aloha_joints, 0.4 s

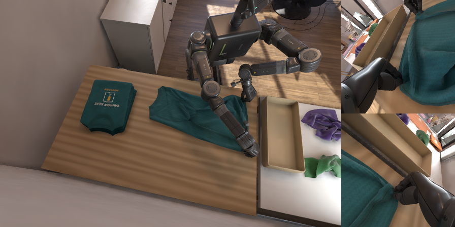R joints 91 6 -87 27 108 -67 -52, 679 -70 20, -6 -13 -99, 38 91 -14, 0, tips 14 40 124, 22 51 126, 3 49 127, -13 47 121, -27 49 109. L joints 111 12 -117 129 62 -92 143, 367 48 16, -2 0 -100, -92 -39 2, 0, tips 15 -41 125, 22 -53 126, 2 -49 124, -13 -47 121, -27 -49 109. Torso joints 210. Base. Camera 805 -544 1070, -39 8 -92, 22 97 -1
[1.929, 0.212, -2.035, 2.258, 1.085, -1.605, 2.503, 0.00, 0.015, -0.041, 0.125, 0.022, -0.053, 0.126, 0.002, -0.049, 0.124, -0.013, -0.047, 0.121, -0.027, -0.049, 0.109, 1.596, 0.100, -1.518, 0.464, 1.883, -1.164, -0.904, 0.00, 0.014, 0.040, 0.124, 0.022, 0.051, 0.126, 0.003, 0.049, 0.127, -0.013, 0.047, 0.121, -0.027, 0.049, 0.109, 0.210, 0.000, 0.000, 0.000]

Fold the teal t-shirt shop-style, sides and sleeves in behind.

[1.945, 0.231, -2.024, 2.276, 1.098, -1.609, 2.495, 0.00, 0.020, -0.078, 0.104, 0.018, -0.028, 0.115, 0.005, -0.040, 0.119, -0.013, -0.047, 0.121, -0.027, -0.049, 0.109, 1.596, 0.100, -1.518, 0.466, 1.883, -1.164, -0.903, 0.00, 0.020, 0.077, 0.105, 0.019, 0.030, 0.116, 0.005, 0.036, 0.120, -0.013, 0.047, 0.122, -0.027, 0.049, 0.109, 0.210, 0.000, 0.000, 0.001]
